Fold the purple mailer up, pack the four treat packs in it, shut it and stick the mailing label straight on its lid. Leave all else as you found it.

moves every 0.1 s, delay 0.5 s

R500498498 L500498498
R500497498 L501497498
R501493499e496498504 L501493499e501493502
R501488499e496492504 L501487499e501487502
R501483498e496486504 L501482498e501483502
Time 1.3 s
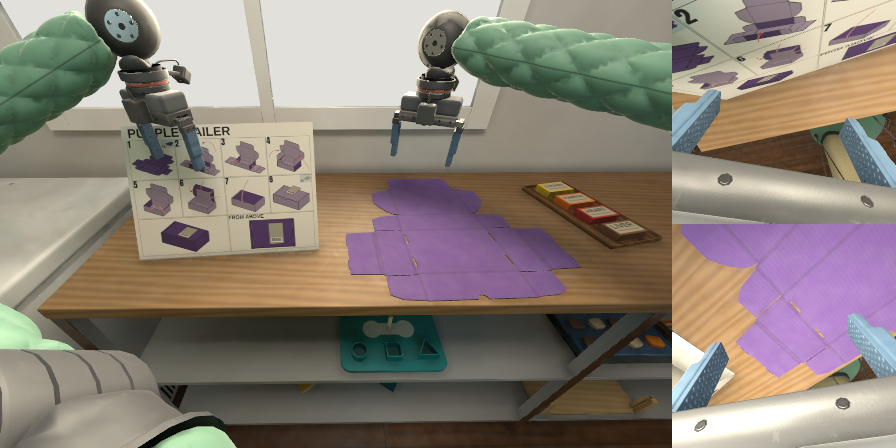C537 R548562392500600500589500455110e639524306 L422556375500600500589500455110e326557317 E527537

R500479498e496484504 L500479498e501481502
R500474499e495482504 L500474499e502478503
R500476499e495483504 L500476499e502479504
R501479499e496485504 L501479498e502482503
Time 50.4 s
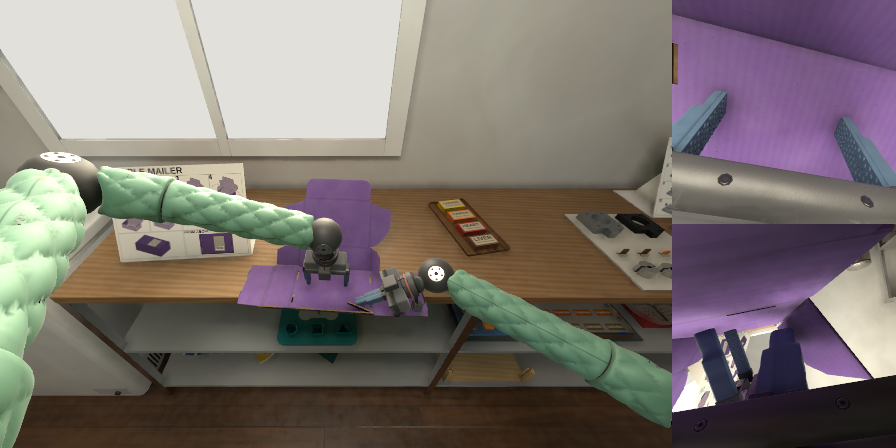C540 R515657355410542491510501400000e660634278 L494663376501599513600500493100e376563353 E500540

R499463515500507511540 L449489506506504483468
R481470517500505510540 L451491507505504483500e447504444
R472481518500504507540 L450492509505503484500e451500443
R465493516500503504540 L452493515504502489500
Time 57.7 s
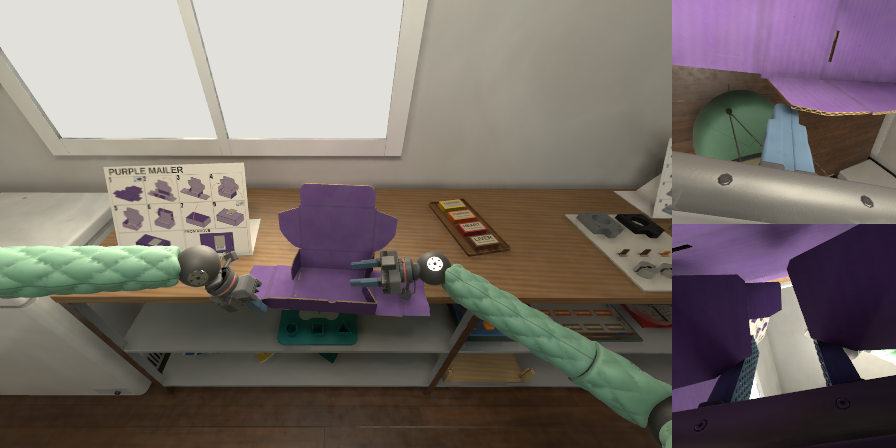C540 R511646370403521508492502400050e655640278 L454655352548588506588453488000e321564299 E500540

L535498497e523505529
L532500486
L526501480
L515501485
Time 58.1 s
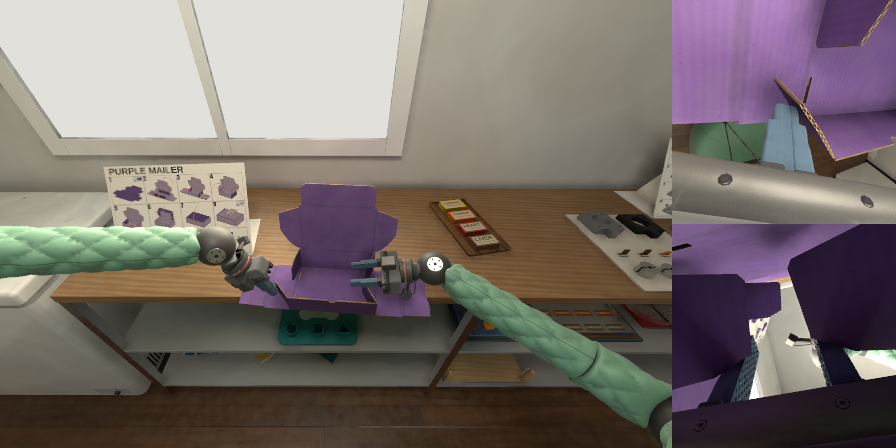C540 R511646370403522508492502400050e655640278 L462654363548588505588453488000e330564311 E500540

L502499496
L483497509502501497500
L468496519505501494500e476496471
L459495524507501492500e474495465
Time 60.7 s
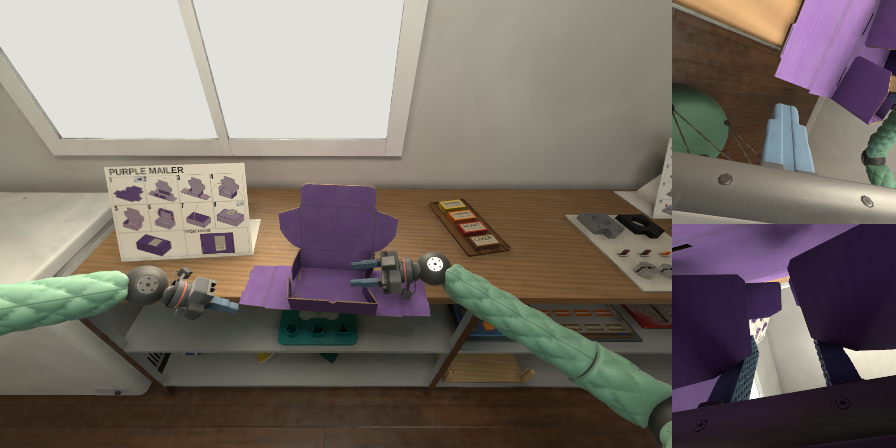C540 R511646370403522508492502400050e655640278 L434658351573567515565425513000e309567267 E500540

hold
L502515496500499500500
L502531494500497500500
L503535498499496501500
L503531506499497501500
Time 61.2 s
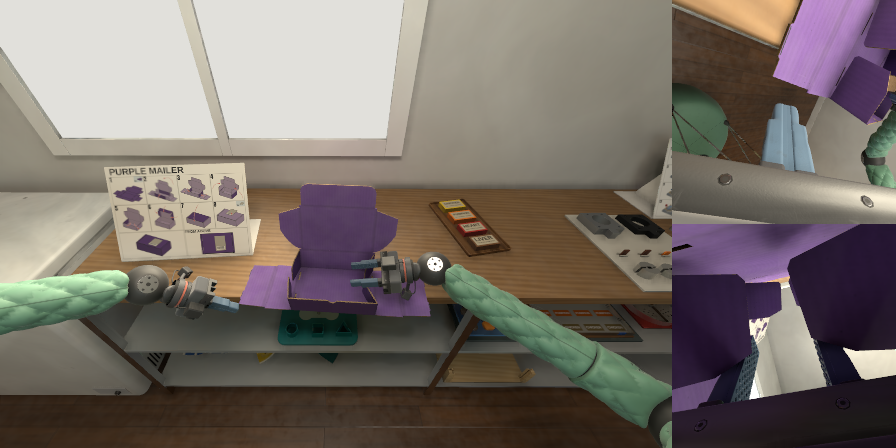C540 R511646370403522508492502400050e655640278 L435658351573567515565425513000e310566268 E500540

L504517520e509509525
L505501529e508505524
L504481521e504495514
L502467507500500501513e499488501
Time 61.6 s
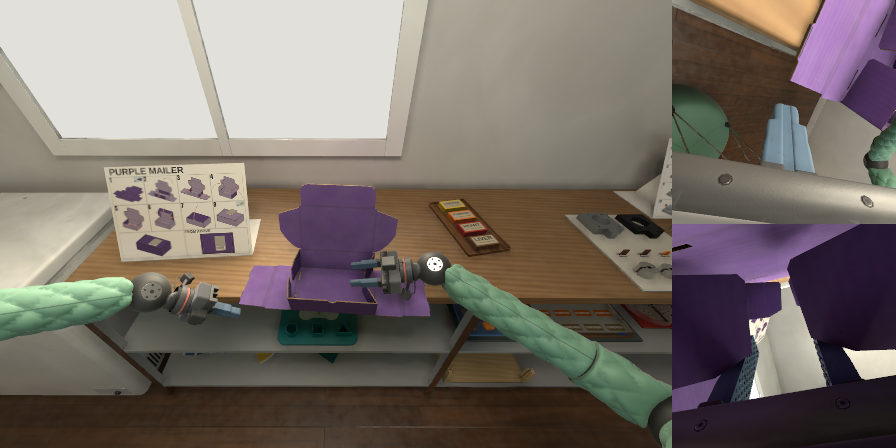C540 R511646370403522508492502400050e655640278 L435667350573567517565426515000e311570271 E500540

L502463503499500507500e498482502
L502468506497501512523
L504473518497504513500
R502504498499500501500 L506477526498507512520
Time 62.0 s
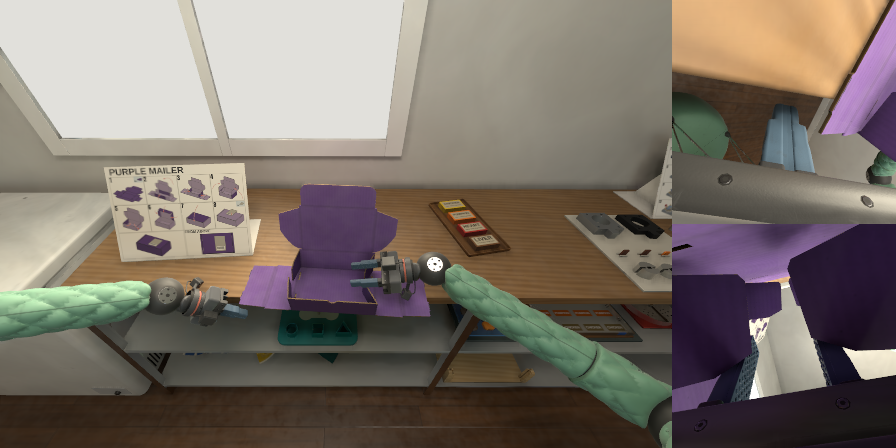C540 R511646370403521508492502400050e655641278 L436673358572567518565426516000e313572278 E500540

L508478529498509507500
L511477527499510502521
L517474515500512499500
R500502496 L524472503501514497505e512497524
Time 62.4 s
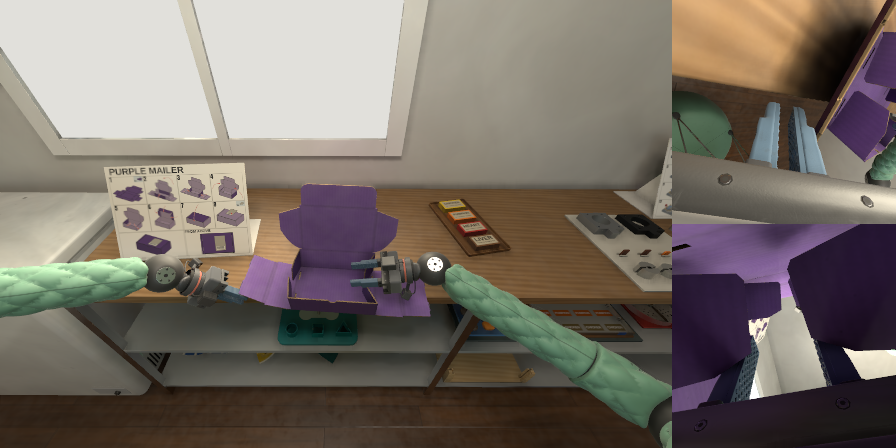C540 R511646370403521508492501400050e655640278 L437658362564575515573434517023e314564282 E500540

L530475498501512496500e513496525
R500502498500500500497 L536481498500508495500
R501503498501499500500 L539487498499504495500
R501503498502498500492 L540492497500501495500
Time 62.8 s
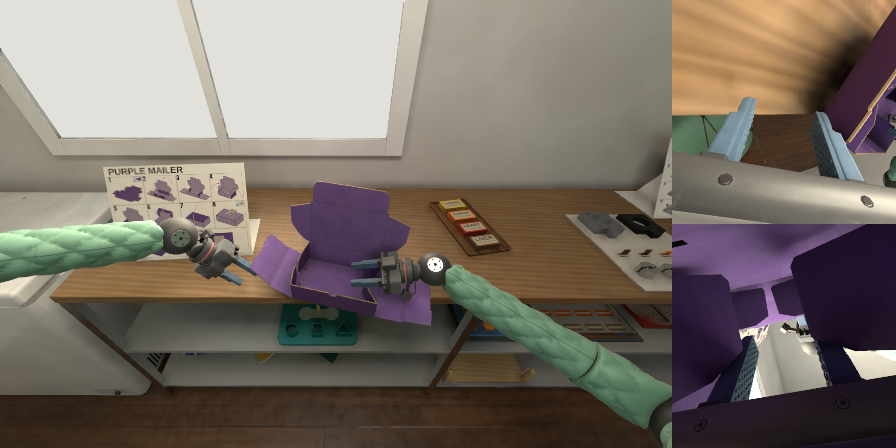C540 R511647370403521509491500400050e655640277 L439650373558581506580441510061e318562291 E500540

R500503497 L540498496500500494500
R500502497501500501494 L539503496500500494500e518512525
R500502497 L533510497e519508526
R500502498 L527515497500500502500
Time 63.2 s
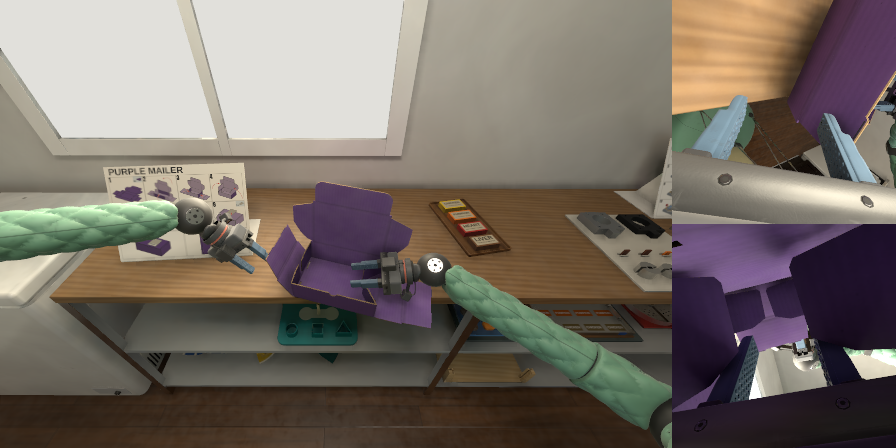C540 R511647370403521509491500400051e655640277 L452640374563578496577437495066e322561300 E500540

L517515498500500510500
L508512499501499516497
L503510500502499519500
L502509500502500520491e527479531
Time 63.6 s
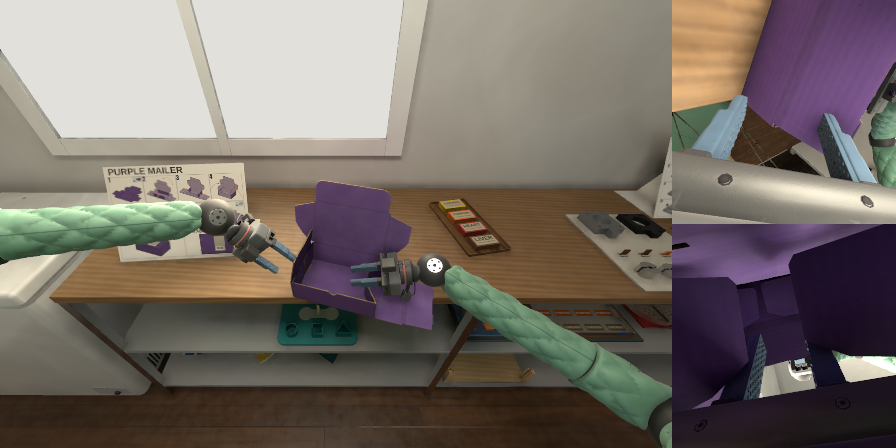C540 R511648369403521508492502400036e655641276 L468639372569572495572431495066e328565309 E500540

L501510500502500520500e530479532
L499511500502500520491
L498512499501500520500
L496512499501499520493
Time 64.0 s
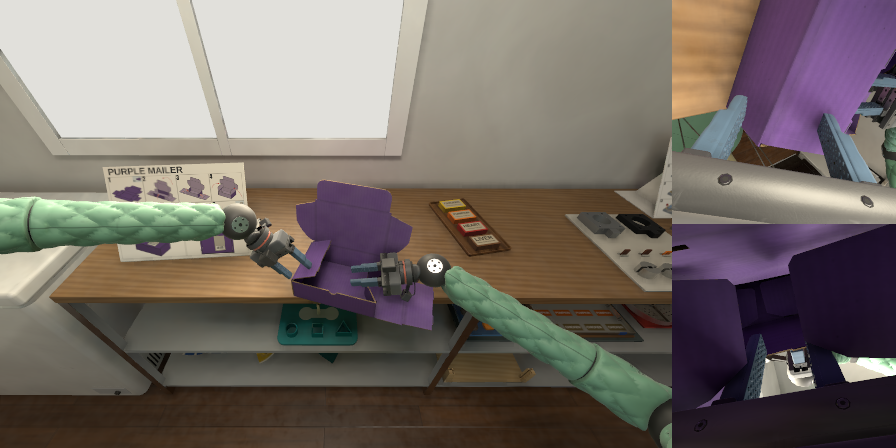C540 R511648369403521508492502400036e655641276 L476646372557582495582443494066e339559323 E500540

L494516499502499521500
L492517500501500519496e535493526
L494512500501500514500e526495519
L496505499501500508478e515496511
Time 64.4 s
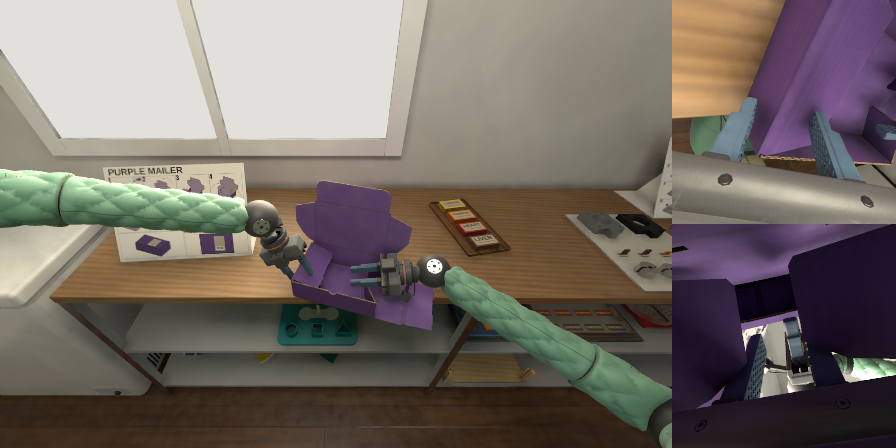C540 R511648369403521508492502400035e654641277 L476650372532595498595468493049e350551335 E500540

R500501498 L494500499
L491497499500500501490
L491496500
L492495501500500501493
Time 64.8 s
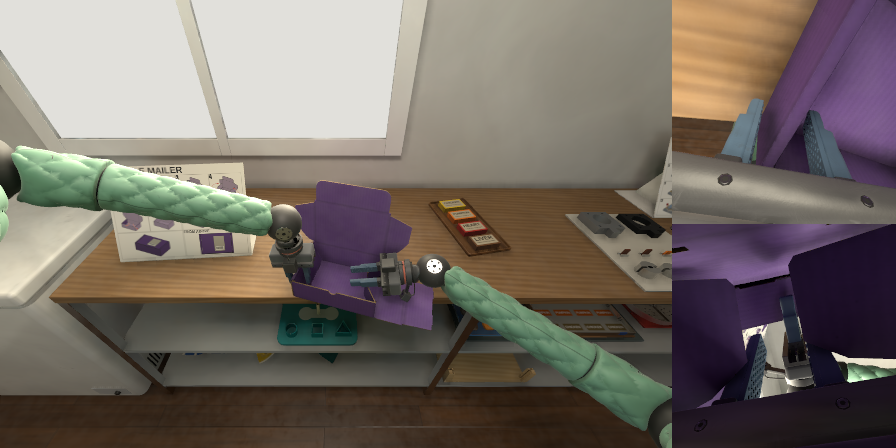C540 R510648369403521508492502400035e654641276 L474657372505600499600495493038e362547344 E500540

L494496500500499500493
L496497500500499500494
hold
L497497501500498499500
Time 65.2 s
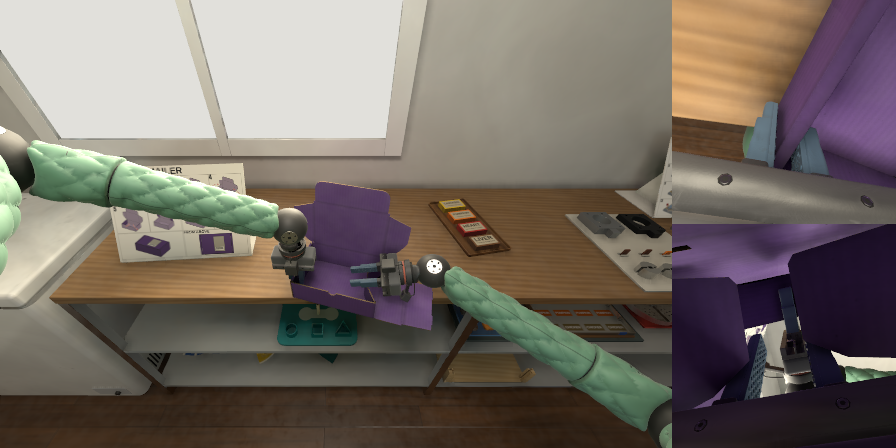C540 R510648369403521508492502400035e654641276 L472658372500600500600500492014e362547344 E500540

hold
hold
hold
hold
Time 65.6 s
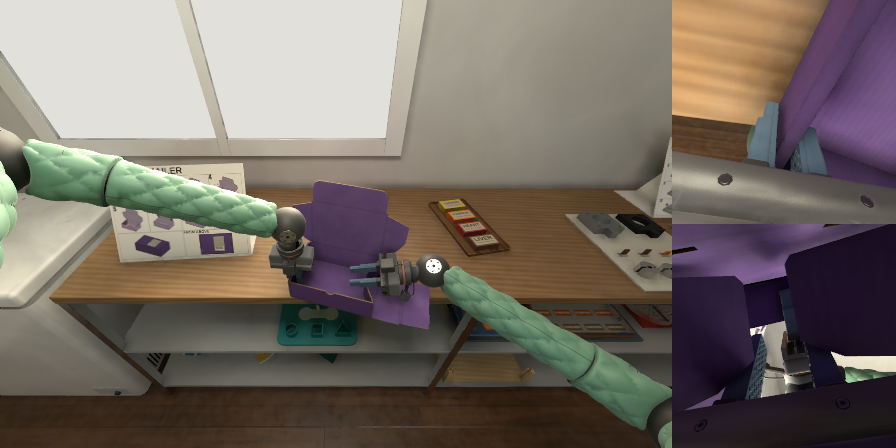C540 R510648369403521508492503400034e654641277 L471657372499600500600501491012e362546344 E500540

hold
L498497500
L499496500
L500496500
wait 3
L500496500
hold
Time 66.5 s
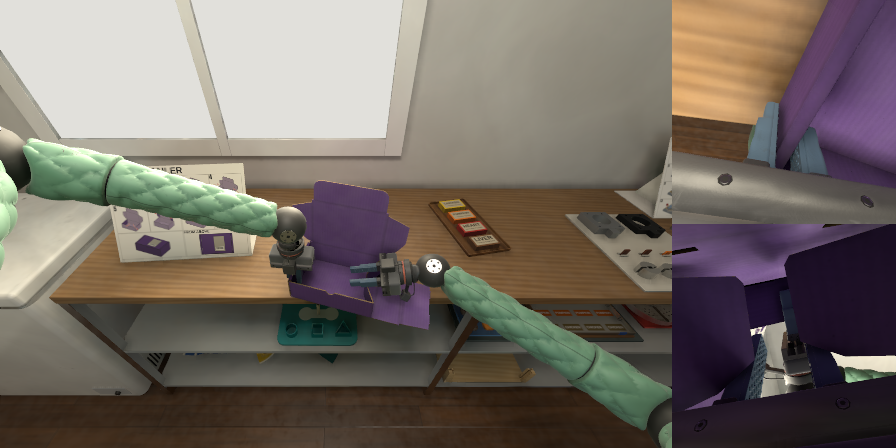C540 R510648369403521508492503400034e654641277 L471657372499600500600501491012e362546344 E500540

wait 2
L500497500499503498500
L501498500499509498500
L501499500500512498500
L501499499500512498504
L501499499501507499500e501500501
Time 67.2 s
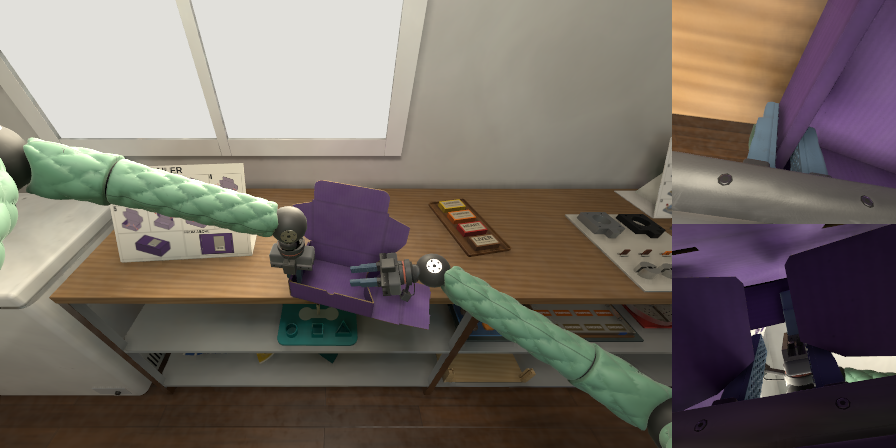C540 R510648369403521508492503400035e654641277 L471657372498600500600502491012e363545344 E500540

L501498499501502499500
L501498499
hold
hold
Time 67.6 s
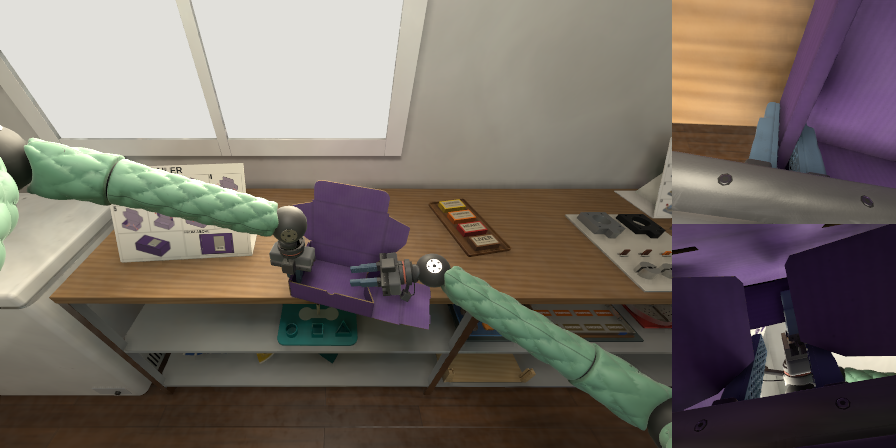C540 R511648369403521508492503400035e654641276 L472657372499600499598501478010e363546344 E500540

hold
L500502499
L500506499
L500507499
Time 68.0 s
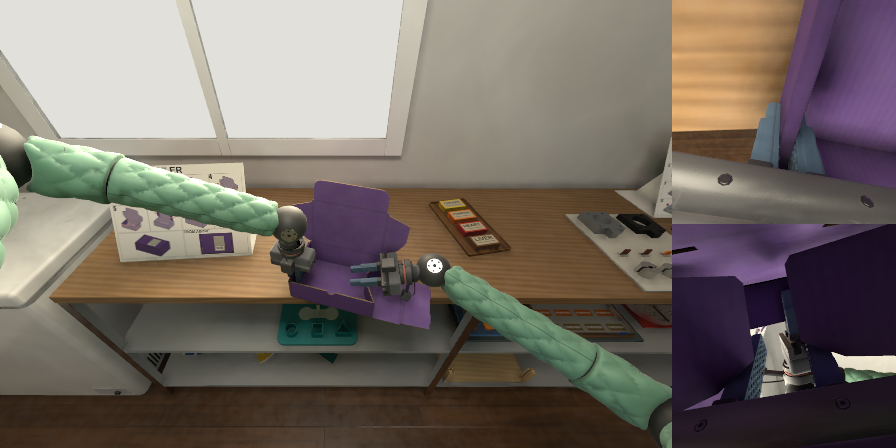C540 R511647369403521508492503400035e654641276 L472657372499600499596501472009e363545344 E500540

R503500497500500500500 L500508499
R518491492501500500500 L500511499
R533481488504500499465 L499513499
R538482487509500496500
R536490487514500492500
R534495487517500491500 L499505498
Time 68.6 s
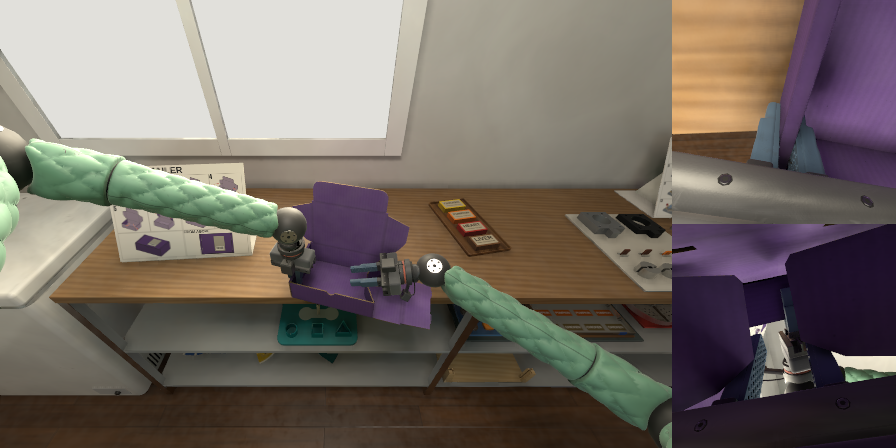C540 R511648369403521508492503400035e654641277 L472658372500600500596500472009e363546345 E500540

R534496488517500491500 L499503498
R534496488517500491500
R533497489517499491500
R530502489516498490500
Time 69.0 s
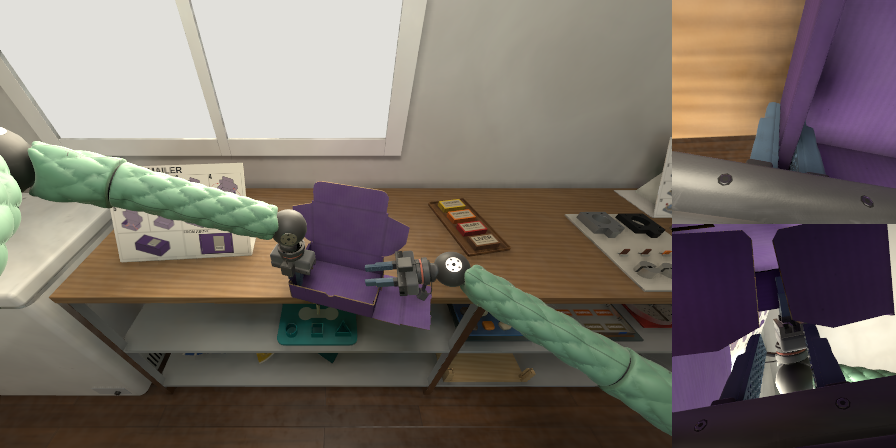C540 R522642365403524510492510401032e663633270 L472659372500600500596500472009e363547345 E500540

R526507490515496489500e515475488
R522510491514495489500
R520513491513495488500 L498502499
R520514492513494488500
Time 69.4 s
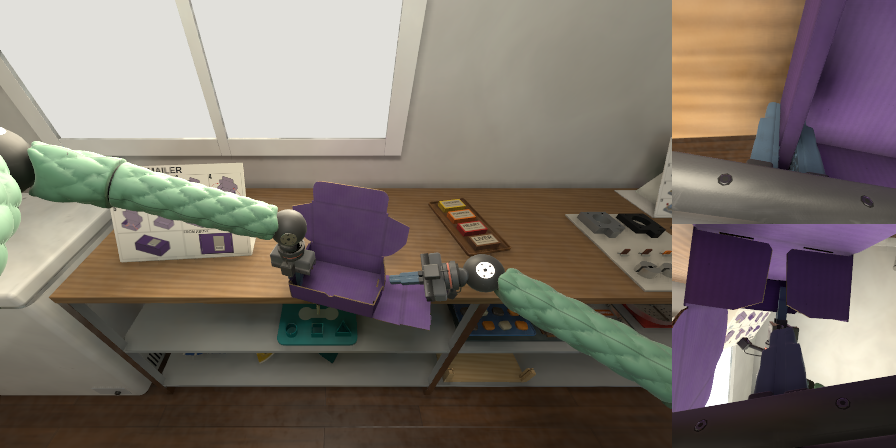C540 R538641360408534518495536407000e675620259 L472659372500600500596500472009e363547344 E500540

R521514492514494487500
R520513492514495488500
R521513491514494488500
R521514491513494487500
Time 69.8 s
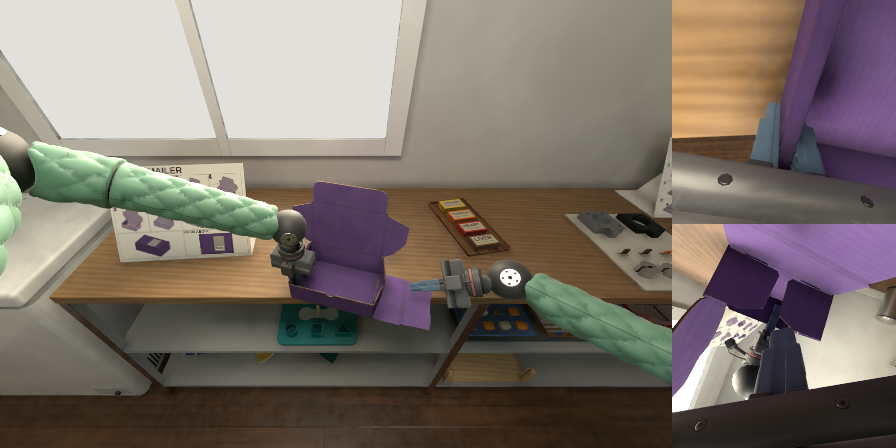C540 R551645356413545522509558419000e684606250 L472659372500600500596500472009e362547345 E500540

R520514492513494487500
R517517493513494488500
R515522495514493489500
R508531498513491490500
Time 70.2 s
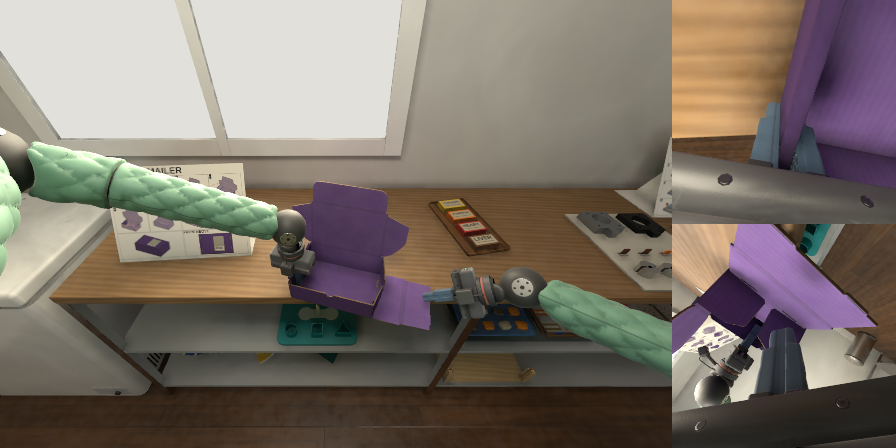C540 R559650353420554525525569432000e687599247 L471659372500600500596500472009e362547344 E500540

R499536501512490491500
R481528507508493494500
R468515513504496496500
R474506510
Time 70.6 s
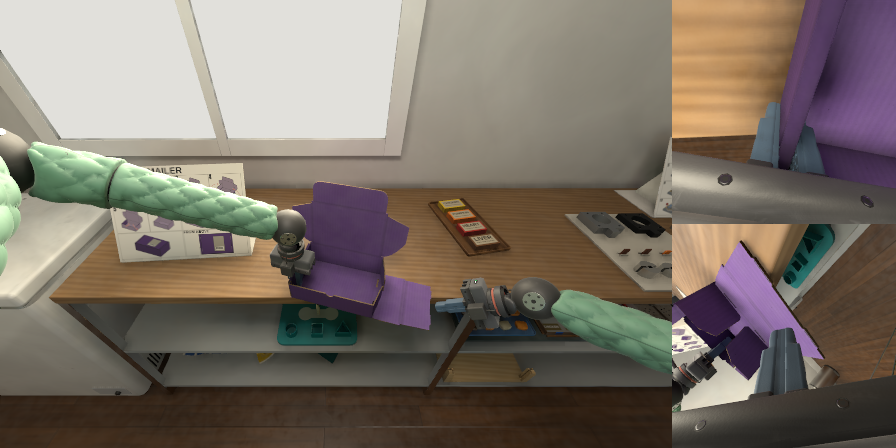C540 R568657350428563530544575450000e690590244 L471659372500600500596500472009e362547345 E500540

hold
hold
hold
hold
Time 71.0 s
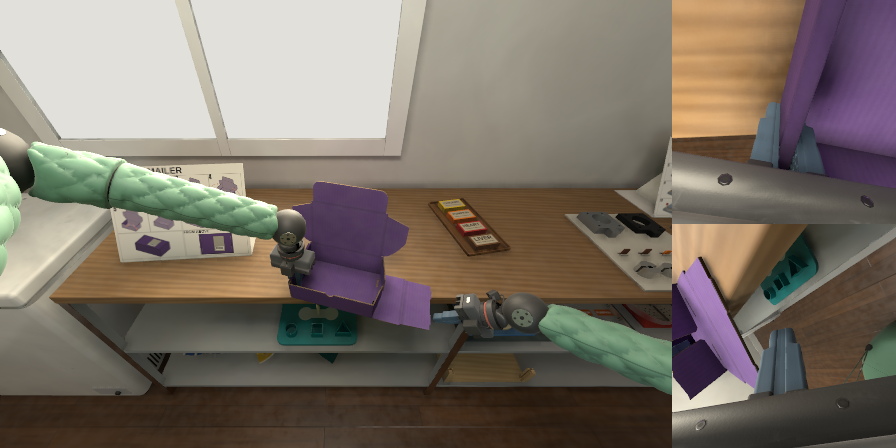C540 R567671351432566532559575470000e687600244 L471659372500600500596500472009e362547345 E500540

hold
R498499499
hold
hold
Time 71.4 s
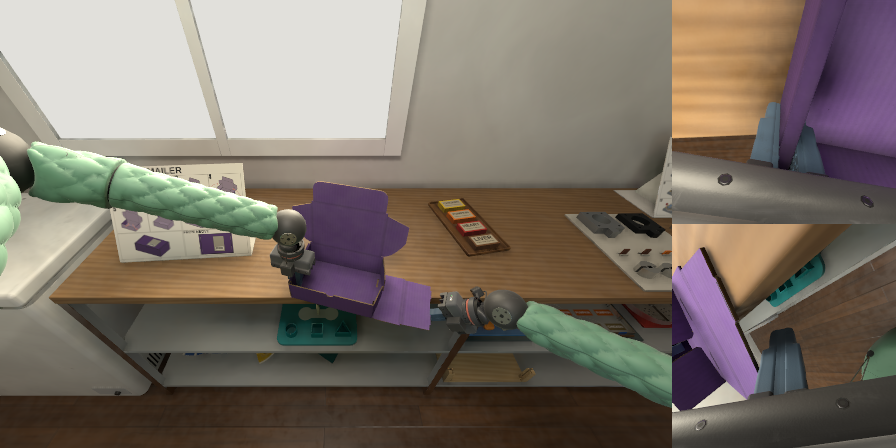C540 R561673354433567532561574472000e683609247 L472659372500600500596500472009e362547345 E500540

hold
R498481498
R497465497499501498517
R498462498497500493500
R499465501495499488536
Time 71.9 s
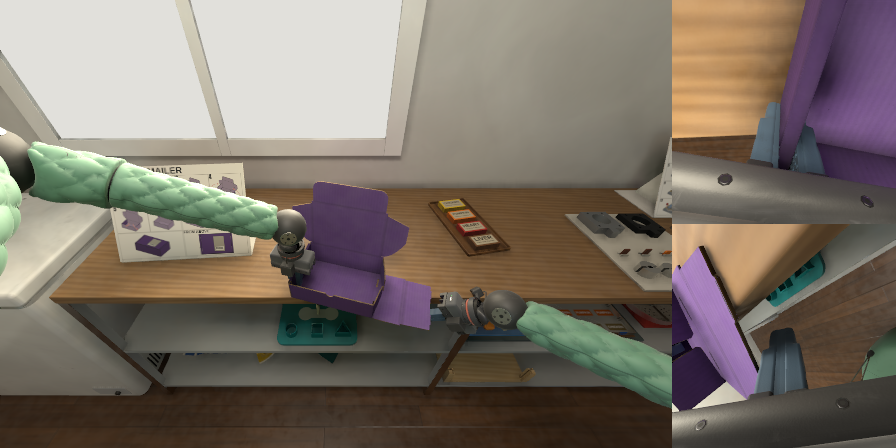C540 R561673354433567532561574472000e683609247 L472659372500600500596500472009e362547345 E500540

R498466505494497487500
R494467508495494490524
R486467509498492496500
R478467509501492501507
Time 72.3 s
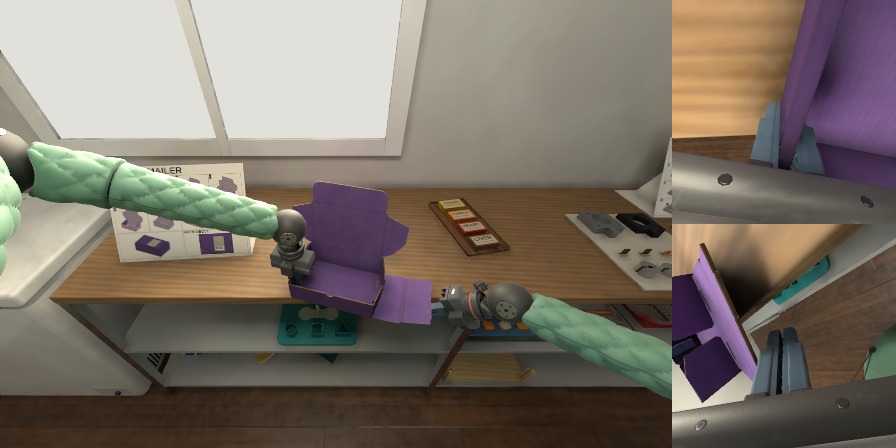C540 R560664353435569531562572470013e684605248 L471659372500600500596500472009e362547345 E500540

R470472509502493504500
R465479509501495505500
R462485510501497505500
R461490511502499505500
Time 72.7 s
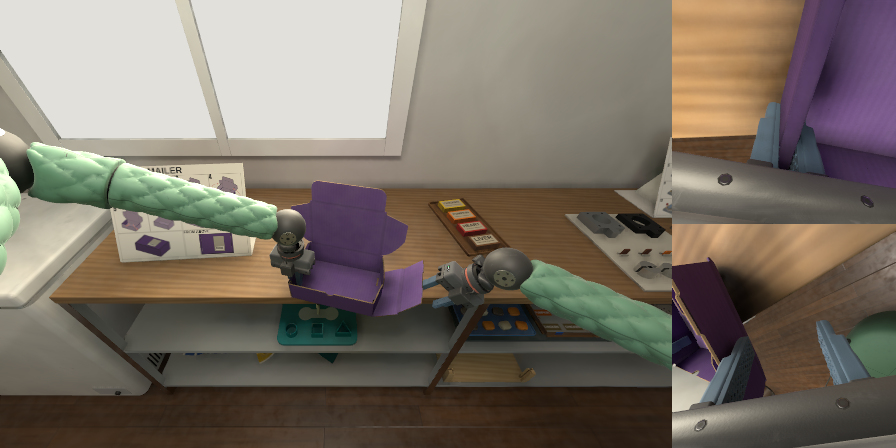C540 R558648356445580521575559471061e682606260 L472659372500600500596500472009e362547344 E500540

R461497511502500506500
R464504509502501506500
R468511508
R474515506500500498500
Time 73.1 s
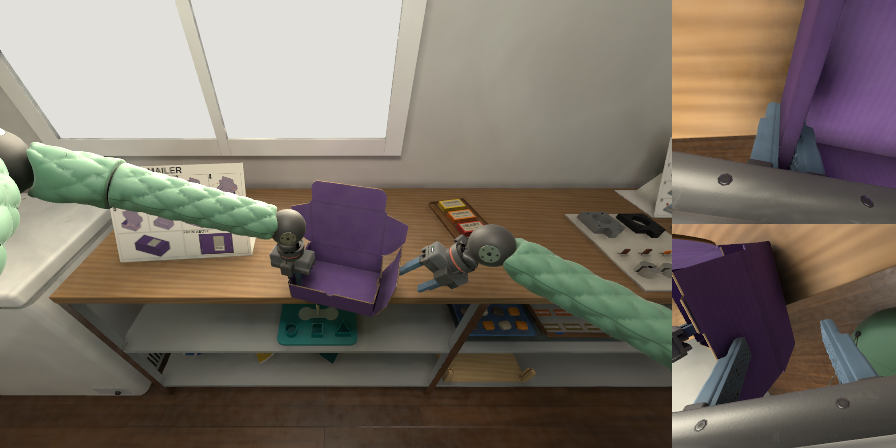C540 R544639361438576518573564478066e674616271 L472659372500600500596500472009e362547344 E500540

R483514503497500490500
R491511501495500484497
R496509500495500482500
R498510500495500482492
